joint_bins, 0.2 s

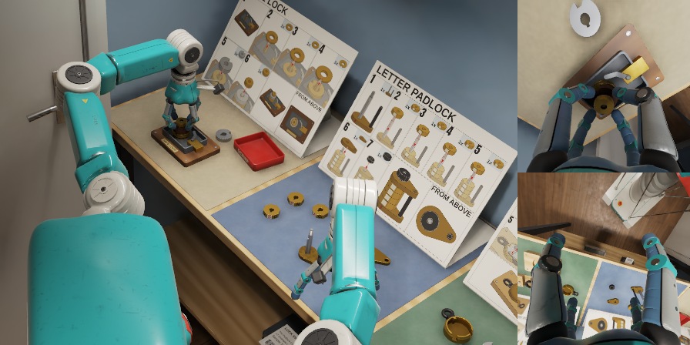R joints 125 35 -78 80 123 -98 -16, 418 -21 1091, 0 0 -100, 0 100 0, 126, tips 0 -73 123, 72 0 123, 0 72 123, -72 0 123. L joints 116 124 -118 80 -80 89 -84, 255 727 914, -1 1 -100, 51 -86 -1, 37, tips 0 26 123, 25 0 123, 0 -25 123, -25 0 123. Torso joints 332. Base. Camera -7 -976 2215, 20 74 -65, 98 -21 7

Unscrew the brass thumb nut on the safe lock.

128 128 128 128 128 128 128 255 128 128 128 128 128 128 128 128 128 128 128 128 138 130 123 127 125 131 36 75 128 128 128 128 128 128 128 128 128 128 128 128 127 128 128 128
